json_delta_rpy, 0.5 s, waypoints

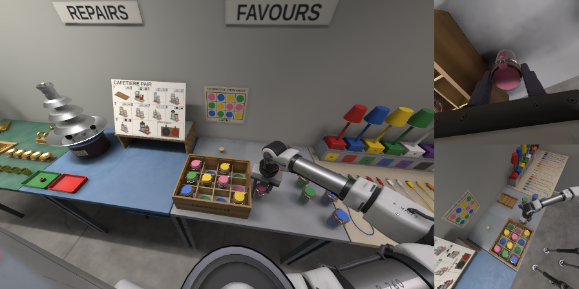R 638 -53 839, -1 -1 -100, -10 -100 1, 49. Base. Camera 249 26 1412, 70 23 -67, 31 -95 0

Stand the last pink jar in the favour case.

{"arm": {"position": {"x": -0.7, "y": 14.6, "z": 120.0}, "rotation": {"roll": 0.0, "pitch": -0.2, "yaw": -6.4}, "grip": 0.35}}
